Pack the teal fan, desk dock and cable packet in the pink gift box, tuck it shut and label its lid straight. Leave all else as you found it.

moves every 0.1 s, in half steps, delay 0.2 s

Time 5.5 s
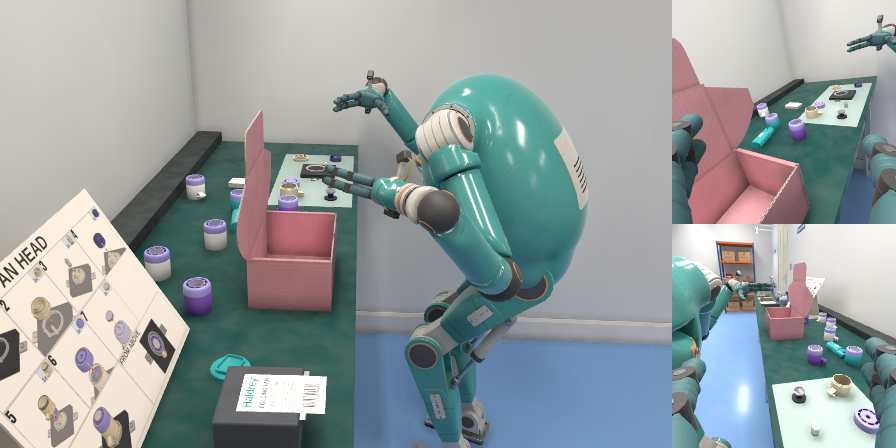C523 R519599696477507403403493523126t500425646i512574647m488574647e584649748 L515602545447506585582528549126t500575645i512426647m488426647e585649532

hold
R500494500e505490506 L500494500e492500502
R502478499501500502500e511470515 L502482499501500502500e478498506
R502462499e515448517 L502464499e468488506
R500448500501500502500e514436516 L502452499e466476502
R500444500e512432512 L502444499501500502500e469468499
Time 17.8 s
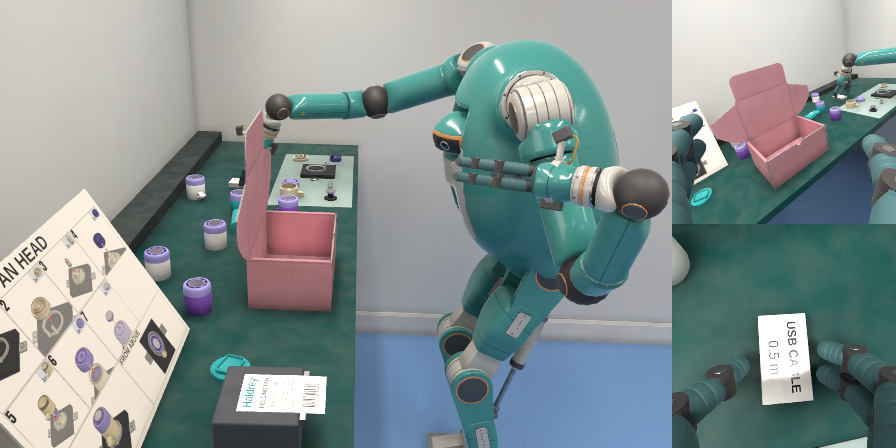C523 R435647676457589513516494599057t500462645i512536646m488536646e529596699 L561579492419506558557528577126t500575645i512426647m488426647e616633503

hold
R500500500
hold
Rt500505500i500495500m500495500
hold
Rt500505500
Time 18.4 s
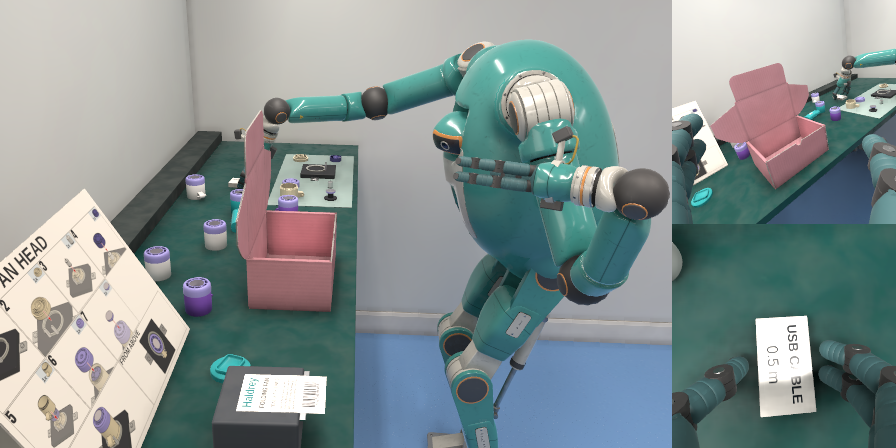C523 R435648676456589513516494599057t500462645i512537646m488536646e529596698 L561579492419506558557528577126t500575645i512426647m488426647e616633503

Rt500505500i500495500m500495500
Rt500505500i500495500m500495500
Rt500505500
Rt500505500i500495500m500495500
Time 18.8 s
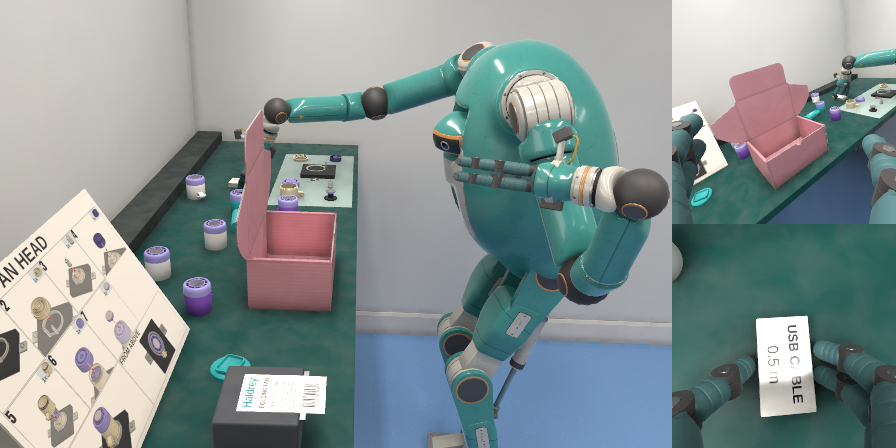C523 R435648676456589513516494599045t500469646i512530646m488530646e529596698 L561579492419506558557528577126t500575645i512426647m488426647e616633503

Rt500499500i500495500m500501500
Rt500499500
Ri500495500
Ri500495500
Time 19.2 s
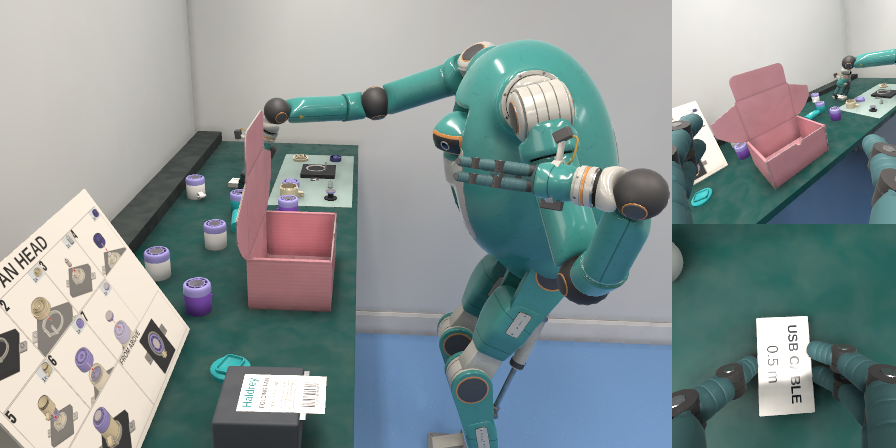C523 R435648676456589513516494599042t500469646i512525646m488531647e529596698 L561579492419506558557528577126t500575645i512426647m488426647e616633503

hold
Ri500495500
Ri500495500
Rt500503500i500498500m500499500
Rt500506499i500496499m500496500
Rt500509498i500494498m500494499
hold
R499488498t500509498i500492498m500494499
R499464498t500508498
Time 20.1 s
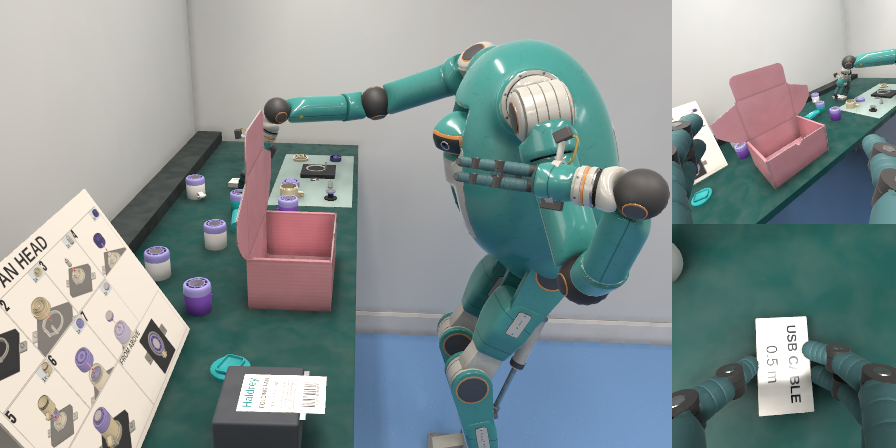C523 R435648676456589513516493599038t500471645i512523647m488529646e529596698 L561579492419506558557528577126t500575645i512426647m488426647e616633503

R503430497t500507498m500495499
R511404491t500505499i500493498m500496499
R520392477500496500500e493466514
R533392461500486500500t500506499
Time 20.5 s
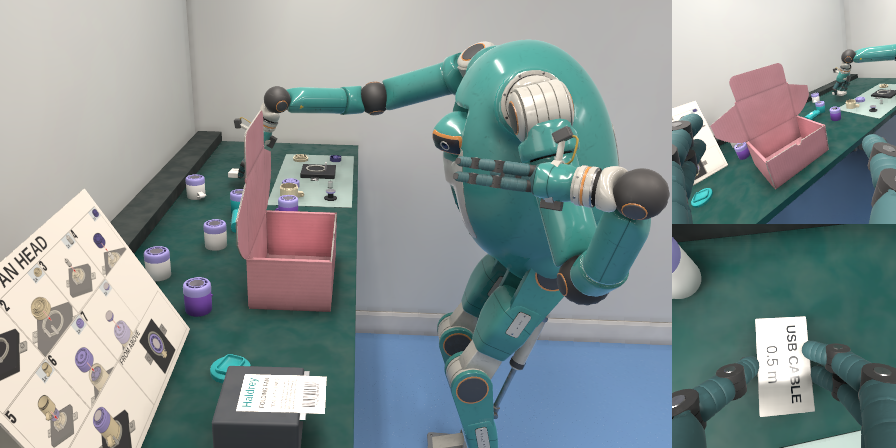C523 R436634675456589513516494599038t500471645i512523647m488529647e528591701 L561579492419506558557528577126t500575645i512426647m488426647e616633503

R549412444501474497500
R564432429500460496500t500507498
R573456416497452495500t500508498i500492498m500495499
R578468411498446496500
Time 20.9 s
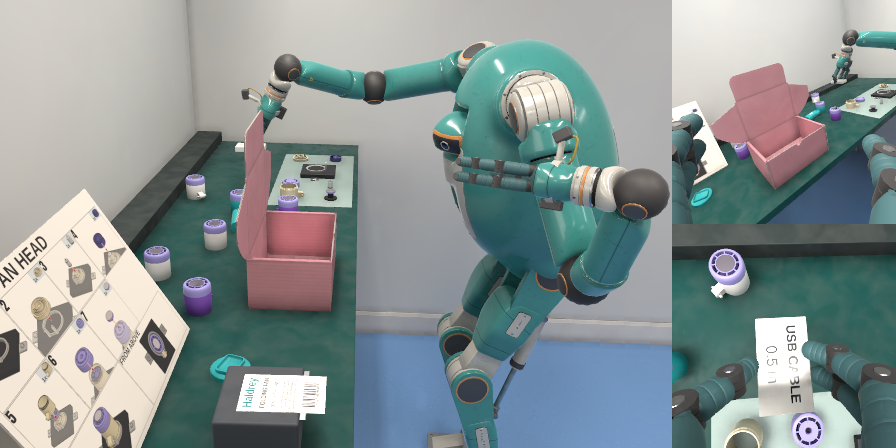C523 R446615663455589505497493600038t500471646i512523647m488529646e528585705 L561579492419506558557528577126t500575645i512426647m488426647e616633503

R580474410498444496500
R582476410500444496500e498506496
R579476409499446498500
R577478409498446501500
